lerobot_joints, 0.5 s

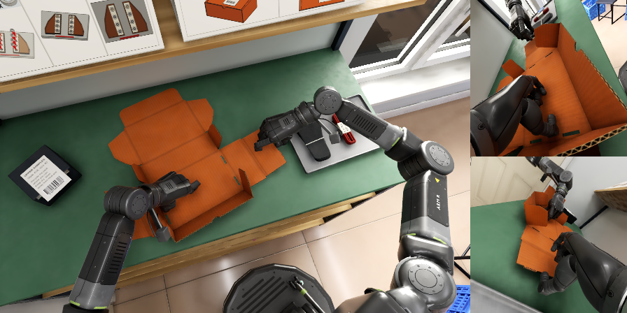R joints 72 62 -55 91 122 -66 -57, 520 -246 874, 9 30 -95, 24 92 31, 32, tips 16 14 108, 16 78 107, 6 43 74, -10 40 66, -21 39 59. L joints 96 30 -85 81 110 -63 -42, 550 43 849, 1 0 -100, -5 100 0, 30, tips 15 -16 107, 16 -77 108, 6 -44 74, -9 -40 66, -21 -39 59. Torso joints 178. Base. Camera 308 65 1652, 29 -26 -92, -61 -79 3
{"right_j1.pos": 71.8, "right_j2.pos": 62.2, "right_j3.pos": -54.9, "right_j4.pos": 91.0, "right_j5.pos": 121.7, "right_j6.pos": -65.7, "right_j7.pos": -57.4, "right_grip.pos": 33, "right_thumb_x.pos": 16.1, "right_thumb_y.pos": 13.6, "right_thumb_z.pos": 108.1, "right_index_x.pos": 15.9, "right_index_y.pos": 77.8, "right_index_z.pos": 107.4, "right_middle_x.pos": 5.9, "right_middle_y.pos": 43.4, "right_middle_z.pos": 74.3, "right_ring_x.pos": -9.8, "right_ring_y.pos": 40.3, "right_ring_z.pos": 66.0, "right_little_x.pos": -21.3, "right_little_y.pos": 39.2, "right_little_z.pos": 59.3, "left_j1.pos": 96.1, "left_j2.pos": 30.3, "left_j3.pos": -85.0, "left_j4.pos": 81.1, "left_j5.pos": 109.8, "left_j6.pos": -62.9, "left_j7.pos": -41.8, "left_grip.pos": 31, "left_thumb_x.pos": 15.4, "left_thumb_y.pos": -15.7, "left_thumb_z.pos": 107.0, "left_index_x.pos": 15.9, "left_index_y.pos": -77.5, "left_index_z.pos": 107.6, "left_middle_x.pos": 6.1, "left_middle_y.pos": -43.6, "left_middle_z.pos": 74.2, "left_ring_x.pos": -9.4, "left_ring_y.pos": -40.1, "left_ring_z.pos": 66.0, "left_little_x.pos": -21.1, "left_little_y.pos": -39.4, "left_little_z.pos": 59.4, "t1.pos": 177.5, "forward.pos": 0.0, "left.pos": 0.0, "turn_left.pos": 0.0}

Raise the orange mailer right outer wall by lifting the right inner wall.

{"right_j1.pos": 65.0, "right_j2.pos": 61.6, "right_j3.pos": -48.3, "right_j4.pos": 91.2, "right_j5.pos": 138.1, "right_j6.pos": -58.4, "right_j7.pos": -66.8, "right_grip.pos": 28, "right_thumb_x.pos": 16.3, "right_thumb_y.pos": 19.0, "right_thumb_z.pos": 106.1, "right_index_x.pos": 15.9, "right_index_y.pos": 78.0, "right_index_z.pos": 107.5, "right_middle_x.pos": 6.0, "right_middle_y.pos": 43.4, "right_middle_z.pos": 74.4, "right_ring_x.pos": -9.8, "right_ring_y.pos": 40.3, "right_ring_z.pos": 66.1, "right_little_x.pos": -21.3, "right_little_y.pos": 39.3, "right_little_z.pos": 59.5, "left_j1.pos": 94.8, "left_j2.pos": 30.3, "left_j3.pos": -85.4, "left_j4.pos": 80.6, "left_j5.pos": 109.8, "left_j6.pos": -62.7, "left_j7.pos": -43.2, "left_grip.pos": 31, "left_thumb_x.pos": 12.4, "left_thumb_y.pos": -15.6, "left_thumb_z.pos": 108.1, "left_index_x.pos": 15.9, "left_index_y.pos": -76.3, "left_index_z.pos": 109.4, "left_middle_x.pos": 6.0, "left_middle_y.pos": -43.5, "left_middle_z.pos": 73.5, "left_ring_x.pos": -9.4, "left_ring_y.pos": -40.1, "left_ring_z.pos": 66.1, "left_little_x.pos": -20.7, "left_little_y.pos": -38.7, "left_little_z.pos": 59.3, "t1.pos": 176.0, "forward.pos": 0.0, "left.pos": -0.1, "turn_left.pos": 0.0}
